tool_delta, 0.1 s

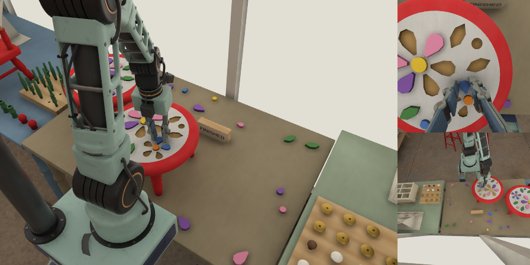R -128 735 685, 2 100 4, 96 -1 -27, 25. Base. Camera 917, -1 73 69, 100 1 0

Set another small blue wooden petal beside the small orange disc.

R501500496500500500509 B500500500
